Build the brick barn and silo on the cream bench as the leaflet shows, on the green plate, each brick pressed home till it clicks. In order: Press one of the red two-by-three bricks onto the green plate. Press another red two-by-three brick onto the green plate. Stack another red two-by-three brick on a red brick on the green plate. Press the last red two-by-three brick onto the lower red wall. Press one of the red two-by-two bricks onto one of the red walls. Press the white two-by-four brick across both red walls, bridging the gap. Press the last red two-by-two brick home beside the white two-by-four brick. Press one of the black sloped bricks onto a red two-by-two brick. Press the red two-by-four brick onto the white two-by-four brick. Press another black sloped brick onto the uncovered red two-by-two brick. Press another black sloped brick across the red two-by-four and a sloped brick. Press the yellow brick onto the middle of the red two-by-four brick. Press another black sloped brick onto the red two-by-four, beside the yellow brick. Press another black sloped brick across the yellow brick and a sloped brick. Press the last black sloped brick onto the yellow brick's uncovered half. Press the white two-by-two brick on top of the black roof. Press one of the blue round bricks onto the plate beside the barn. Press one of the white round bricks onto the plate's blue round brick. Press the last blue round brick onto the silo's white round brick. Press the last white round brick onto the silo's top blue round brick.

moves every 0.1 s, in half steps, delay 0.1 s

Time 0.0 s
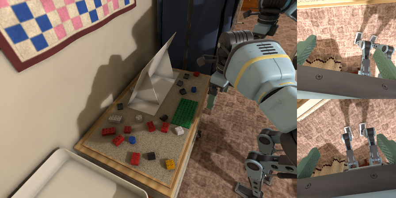C544 R613600414500600499568501573110e660563472 L558614357500600500568500573110e571569282

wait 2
L499502498
L496504495503500497500
L494506492505500496500e501518488
L492508488506500493500e504520485
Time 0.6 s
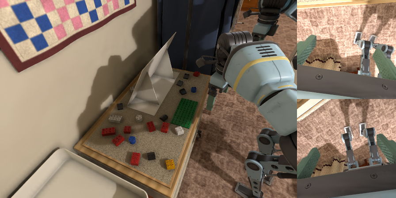C544 R613600414500600499568501573110e660563472 L557614357501600501568498573110e570570281

L492510486506502493500e503526483
L490514487507504492500e501536482
L490520487510504489500e501542482
L491524489511506486500e500552480
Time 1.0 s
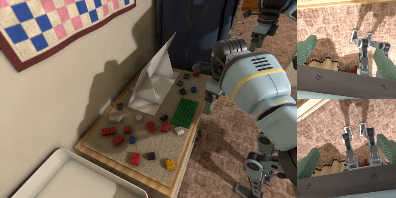C544 R613600414500600499568501573110e660563472 L556617354507600506569491571110e571576278

L492528493513508485500e498556486
L495532498515510484500e496560491
L497536503515514484500e493570494
L500500500500500500500
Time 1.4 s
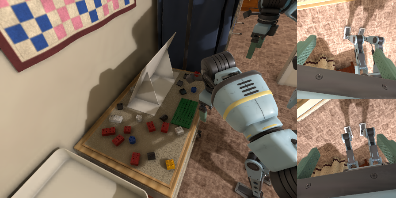C544 R613600414500600499568501573110e660563472 L554623353519597515572475565110e570588275

hold
hold
hold
hold
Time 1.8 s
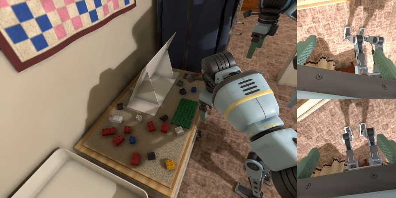C544 R613600414500600499568501573110e660563472 L554622353518597514571477566110e571587275

hold
R502494499e494508501 L500494500
R502480499e487508499 L500478500e504474498
R500462500e485500496 L500460500501500502500e507446497
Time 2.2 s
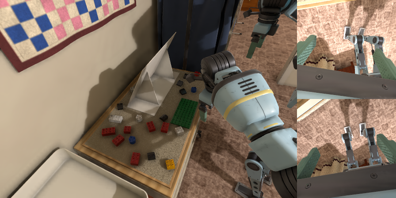C544 R613599414500600499568501573110e660564472 L554622353518597514571477566110e571587275

R500450500501500502500e488488492 L500450500e512428497
R502448499e489486490 L502448499e513426499
R502458499e491486491 L500458500e509438500
R498468501e492488493 L500466500e504450500
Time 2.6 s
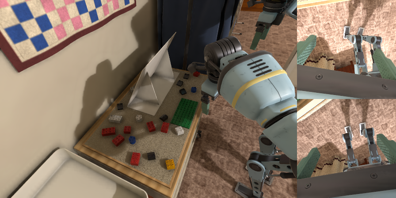C544 R613588414499600499568501573110e657562471 L554611353517597514571478566110e573573274

R498480501499500498500e494492496 L499478503e502454499
R498494501e492504497 L498492501499500498500e502470499
Re495508498 L500504500
hold
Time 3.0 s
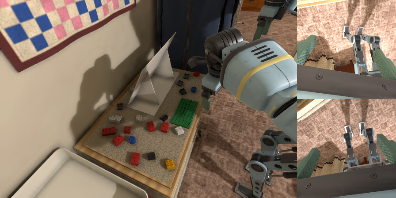C544 R613585414500600499568501573110e656561470 L554608353518597514571477566110e574564274

hold
hold
hold
B500502500
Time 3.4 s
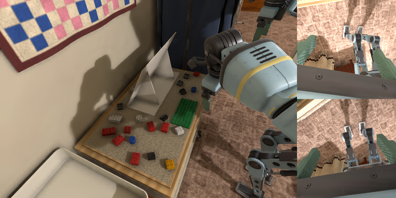C544 R613585414500600499568501573110e656561470 L554608353518597514571477566110e573564274

B500505499
B501507498
B501510497
B501513496
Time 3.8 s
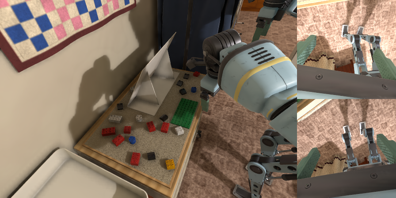C544 R611585413500600499568501573110e655561469 L553607352518597514571477566110e572564273

B501516495
B501518495
B501521495
B502523494
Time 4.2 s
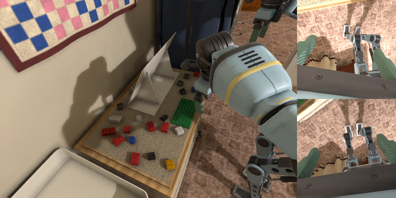C544 R607585409500600499569501572110e651561465 L547607349518597514572477565110e566564271

B502526493
B502528492
B502530492
B502531492
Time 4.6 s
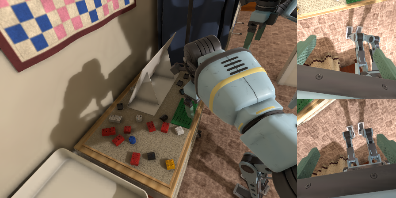C544 R599585403500600499571501570110e645561459 L539607344518597513574477564110e556564266

B502533491
B503535490
B503536490
B503537490
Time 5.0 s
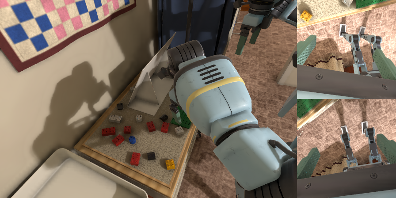C544 R590585396500600499573501568110e638561450 L527607339519597513576477561110e543564260

B503538490
B503539489
B503540489
B503540489
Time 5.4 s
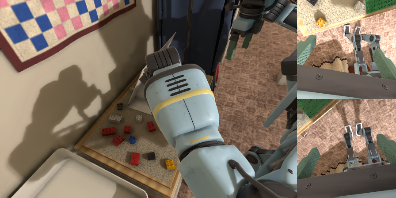C544 R580585389500600499575501567110e628561441 L516607333519597512577477559110e528564253

B503540489
B503540489
B503540489
B502540489
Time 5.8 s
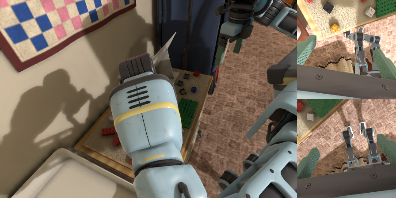C544 R566585380500600499577501564110e618561431 L501607327520597512579477556110e511564247

B502539489
B503538490
B503537490
B503536490
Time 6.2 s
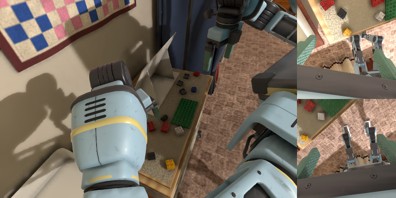C544 R556585373500600499579501561110e608561422 L489607322520597511581477554110e495564241

B503535490
B502534491
B502532492
B502530492
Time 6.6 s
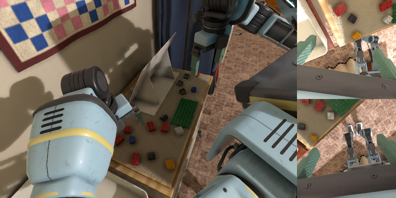C544 R544585366500600499581501559110e598561414 L475608317520597510583477552110e480564237

B502527492
R501500502 B502525493
B502523494
B501521494
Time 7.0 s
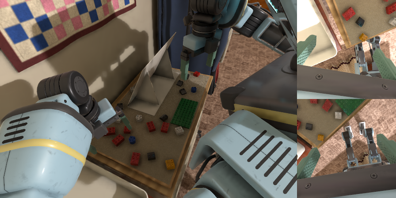C544 R535585361500600499582501557110e590561408 L465607314521597510584477550110e469564233

B501518495
B501516496
B501513497
B501510497
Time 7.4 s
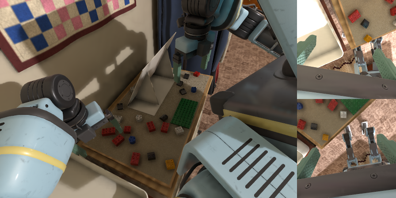C544 R530585358500600499583501556110e585561404 L459607312521597510584477549110e461564231

B501507498
B500505498
hold
hold
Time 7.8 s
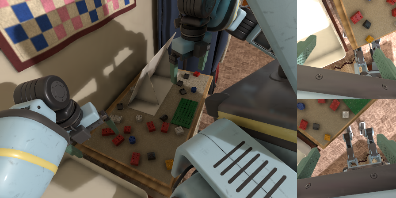C544 R528585357500600499583501555110e583561402 L457608311521597510585477548110e457564230

hold
hold
hold
hold
R500496509497488499500e508490503
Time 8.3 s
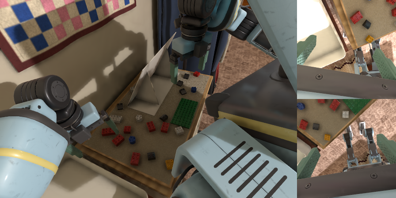C544 R528585357499600499583501555110e583561402 L457607311521597510585477548110e457564230

R499494518496472495500e515480504
R496494535492450493500e522470505
R488496547491430489500e521456497
R483496556492420486500e507468490
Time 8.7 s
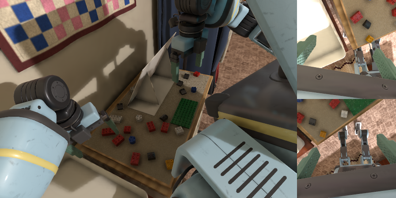C544 R527584361503600496570500571110e586558403 L457607311521597510585477548110e457564230

R481500555494418487500e484492485
R479502556496418486500e477502482
R477502556498418486500e480486474
R474502558501416487500e480468465
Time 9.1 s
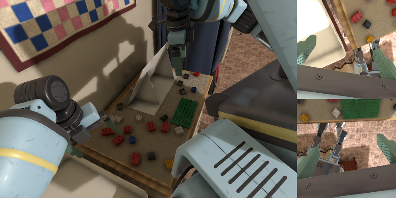C544 R524584373515599497518501598110e584554400 L457607311521597510585477548110e457564230

R473502561503416488500e481466463
R469502562505416487500e479478463
R466504566506414489500e475492469
R461506570508412490500e479500477
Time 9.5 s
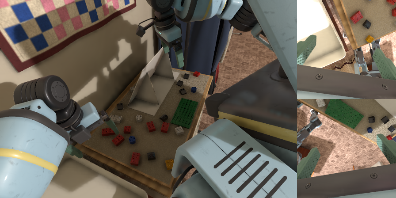C544 R518585386523597510458501591110e579548393 L457607311521597510585477548110e457564230

R457506574511408491500e486494480
R451504577515404493500e494488487
R447506581515404495500e505500502
R444508580514404498500e510508517
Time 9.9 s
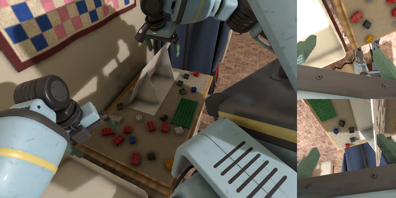C544 R509586402516594531411501545110e576547388 L457607311521597510585477548110e457564230

R439508583515404500500
R439508583517404503500
R441510577513412505500
R445508569511424506500
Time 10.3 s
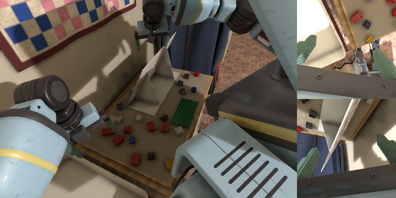C544 R497587420490589544403501477110e579550393 L457607311521597510585477548110e457564230

R458506552510446507500
R474504534505466506500
R485502516502484504500
hold
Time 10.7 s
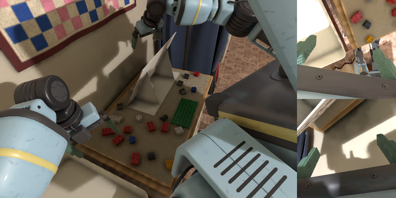C544 R488589431469586541420500440110e580556398 L457607311521597510585477548110e457564230

R497500499
hold
R500500500500500500500
hold
L497504499
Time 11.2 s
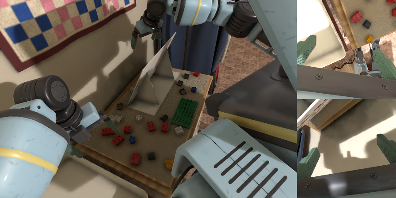C544 R488589432468586540422500438110e580556398 L457607311521597510585477548110e457564230

L495508498502498499500
L492512497e499522492
L491516495503498497500e499522494
L489520496e498526495
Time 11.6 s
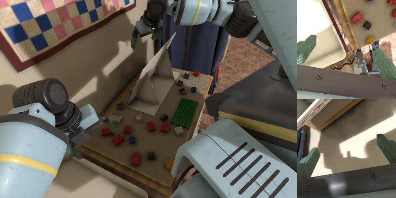C544 R488589432468586540422500438110e580556398 L456609311521597511584477549110e457567230

L488526499504498498500e496536495
L490530502503500497500e493544499
L494534505505502496500e494546501
L495538509503502497500e492548506
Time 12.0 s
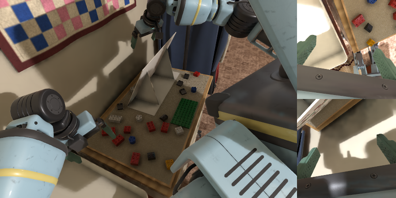C544 R488588432468586540422500438110e580556398 L454614311523596513583473549110e456574229

L497538517504504498500e490552511
L501542522503506497500e487550519
L505542531503510497500e486548526
R500500500 L508538538502512499500e483548541
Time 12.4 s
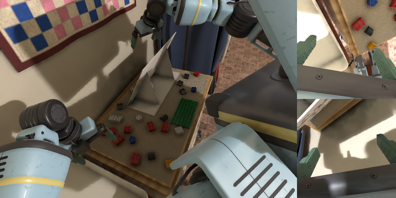C544 R488589432468586540422500438110e580556398 L453623314527595515584470545110e454585232

L513538544501514502500e483546545
L517536547502518504500e484538551
L519530553500520504500e482530557
L520524555499520507500e482522563
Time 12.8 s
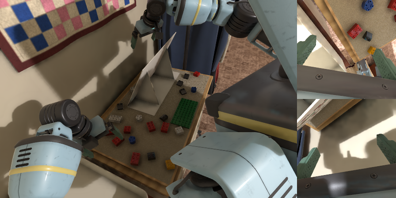C544 R488589432468586540422500438110e580556398 L456631323528595513589470535110e450595241

L520520555498520510500e484514562
L519516553499520512500e487506563
L519512551498520514500e488500565
L517506547498520516500e489492564
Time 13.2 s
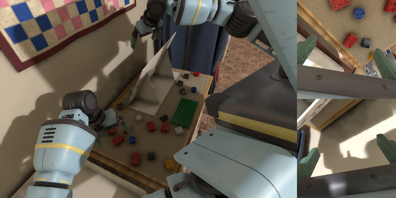C544 R488589432468586540422500438110e580556398 L460635335523597508595476522110e447598255

L515502544497520517500e491488557
L513500538496518515500e493484553
L509500535498516514500e496484550
L507498530498514514500e497484537
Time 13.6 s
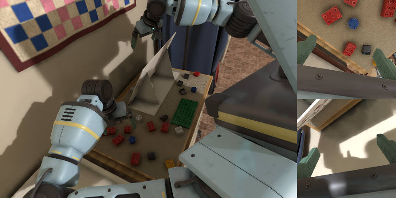C544 R488589432468586540422500438110e580556398 L464636344512599502599488508110e445596268

L505496522498510514500e499482536
L504496518499508512500e499484527
L501498513499506507500e499490518
L501498508500504504500e500494511
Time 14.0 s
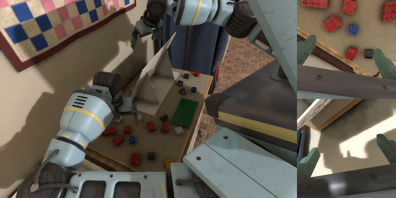C544 R488589432468586540422500438110e580556398 L465636349503600500600497500110e445592275

hold
hold
hold
hold
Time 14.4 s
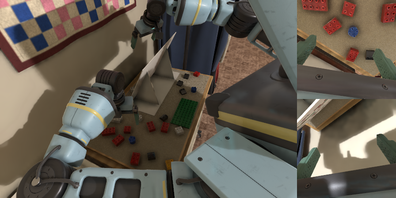C544 R488589432468586540422500438110e580556398 L465635350500600500600500498110e445591276

R513496490497500497460 L493508499500510500460
R528494474493502494460 L486520498500526500460
R549498447487506491460 L475550494500550500460
R564508423480512485460e540480519 L464576494500568500460
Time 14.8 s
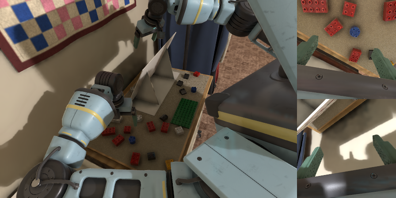C544 R490588429470587538421500438089e582555399 L464637350500600500599500489096e445592276

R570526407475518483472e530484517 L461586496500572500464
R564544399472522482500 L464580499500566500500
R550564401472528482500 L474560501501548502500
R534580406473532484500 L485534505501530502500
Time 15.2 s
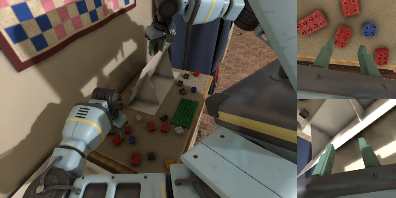C544 R504593410484595526414499448047e589553403 L456654349501600499582499443046e446597273

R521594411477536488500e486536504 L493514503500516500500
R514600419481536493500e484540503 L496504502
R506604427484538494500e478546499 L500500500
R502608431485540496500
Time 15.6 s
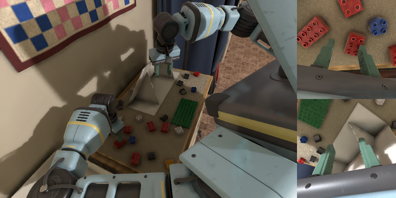C544 R509612392496599512404500471047e586560404 L454659350500600500573499431046e446599273

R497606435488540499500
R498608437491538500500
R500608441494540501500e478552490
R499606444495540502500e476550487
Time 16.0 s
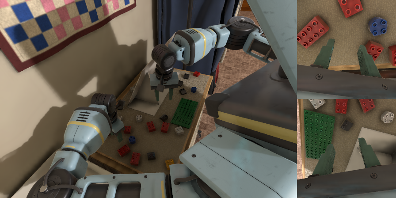C544 R509632379500600504400500497047e581573403 L454659350500600500573500432046e446599273

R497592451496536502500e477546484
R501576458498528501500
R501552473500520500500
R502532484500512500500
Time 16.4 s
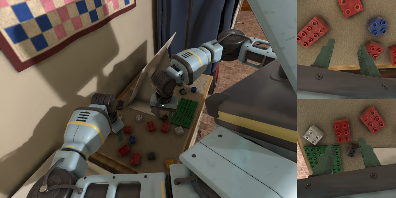C544 R509655366500600500404500526047e576582400 L454659350500600500573500432046e446599273

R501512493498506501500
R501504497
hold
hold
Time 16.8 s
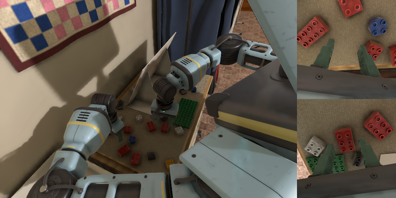C544 R509659364500600500405500532047e576585400 L454659350500600500573500432046e446599273

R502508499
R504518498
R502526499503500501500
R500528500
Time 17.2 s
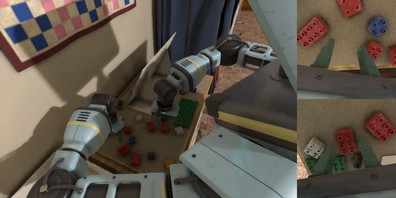C544 R510661364500600499405500532047e576586400 L454659350500600500573500432046e446599273

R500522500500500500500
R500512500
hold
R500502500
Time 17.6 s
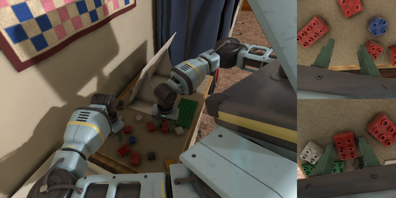C544 R510665364500600500405500532047e575589399 L454659350500600500573500432046e446599273

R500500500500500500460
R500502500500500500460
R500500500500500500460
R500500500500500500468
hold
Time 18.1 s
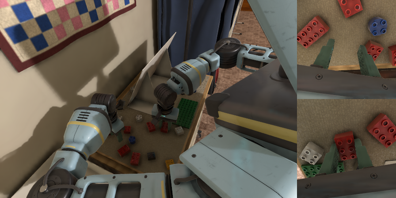C544 R510666364500600500405500532031e575589399 L454659350500600500573500432046e446599273

hold
R504486500 L508494488500502500500
R512470503 L516490473500504500500
R534454511e528462527 L529494452500512500500
R558446522500502500500 L539500441500518500500
